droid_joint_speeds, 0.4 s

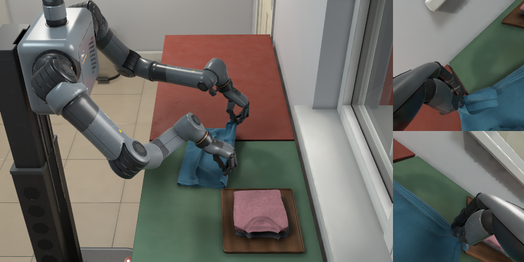R joints 43 30 -82 89 2 -69 99, 563 -18 57, 11 -1 -99, 99 -13 11, 0, tips 16 41 122, 24 50 125, 6 52 124, -13 48 121. L joints 18 28 -26 93 21 -68 25, 606 216 102, -11 1 -99, -99 10 11, 0, tips 17 -43 121, 24 -56 124, 6 -56 124, -13 -52 121. Torso joints 827. Base. Camera 507 -1435 1224, -3 81 -58, 100 2 -1

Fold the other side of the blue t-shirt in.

[-0.10, 0.06, -0.07, 0.16, -0.27, -0.07, 0.11, 1.00, 0.000, 0.000, 0.000, 0.000, 0.000, 0.000, 0.000, 0.000, 0.000, 0.000, 0.000, 0.000, -0.22, 0.01, 0.05, 0.31, -0.13, -0.26, 0.24, 1.00, 0.000, 0.000, 0.000, 0.000, 0.000, 0.000, 0.000, 0.000, 0.000, 0.000, 0.000, 0.000, 0.000, 0.000, 0.000, 0.000]
